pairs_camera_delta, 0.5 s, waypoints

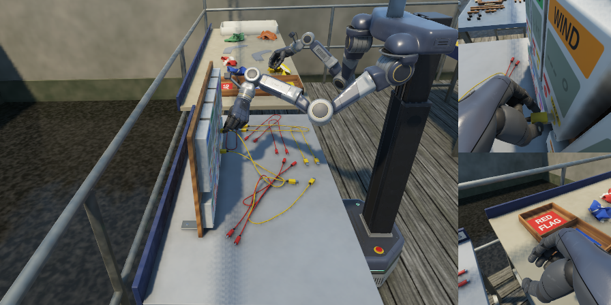R 254 -497 1854, -48 87 12, -61 -43 66, 26, tips 15 26 124, 21 67 126, 4 67 125, -12 68 122, -28 70 109. L -17 -95 1294, -54 71 46, -9 -58 81, 4, tips 12 -34 124, 17 -60 125, 7 -45 63, -10 -43 56, -22 -42 51. Base. Camera 809, -3 -85 -53

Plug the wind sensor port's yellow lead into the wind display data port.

R: position x=+0 y=+0 z=+0 rotation rx=+0.0 ry=+0.0 rz=+0.1 grip=-1 thumb thumb_x=+0 thumb_y=-1 thumb_z=+0 index index_x=+0 index_y=+0 index_z=+0 middle middle_x=+0 middle_y=+0 middle_z=+0 ring ring_x=+0 ring_y=+0 ring_z=+0 little little_x=+0 little_y=+0 little_z=+0 | L: position x=-11 y=-1 z=+5 rotation rx=+0.2 ry=-2.2 rz=+0.7 grip=-4 thumb thumb_x=+7 thumb_y=-37 thumb_z=-19 index index_x=+7 index_y=+39 index_z=-23 middle middle_x=+0 middle_y=+0 middle_z=+0 ring ring_x=+0 ring_y=+0 ring_z=+0 little little_x=+1 little_y=+1 little_z=+1 | base forward=+0 left=+0 turn_left=+0.0
